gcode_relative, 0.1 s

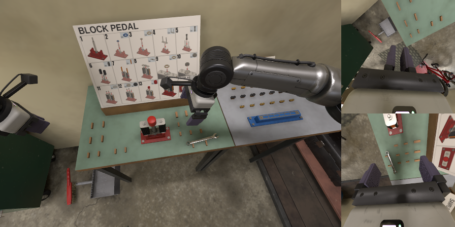R 474 -109 184, 0 24 -97, 100 0 0, 94. L 470 345 204, 13 -11 -98, -65 -76 0, 15. Base. Head -8 60. Camera 226 -10 602, 49 -7 -87, -14 -99 0

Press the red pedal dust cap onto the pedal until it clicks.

T1 G91 G1 X-0.2 Y-19.5 Z2.6
